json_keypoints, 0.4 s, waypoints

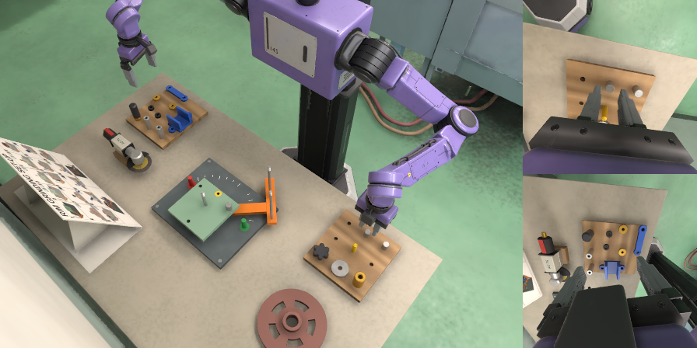R 432 -360 1022, 0 0 -100, -97 -26 0, 94. L 355 480 894, 0 0 -100, 0 100 0, 32. Base. Camera 939 661 1965, -40 -40 -82, -67 74 -4
{"right": {"points": [431.9, -360.1, 1141.6, 487.1, -345.2, 1021.6, 376.9, -374.6, 1021.5]}, "left": {"points": [354.8, 480.3, 1013.9, 354.5, 505.7, 893.8, 354.7, 454.0, 894.0]}, "base": [0.0, 0.0, 0.000]}

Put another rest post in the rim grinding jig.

{"right": {"points": [431.8, -360.1, 1141.4, 486.9, -345.3, 1021.4, 376.8, -374.7, 1021.3]}, "left": {"points": [354.9, 479.7, 974.6, 354.6, 505.3, 854.5, 354.9, 453.6, 854.7]}, "base": [0.1, 0.0, 0.000]}
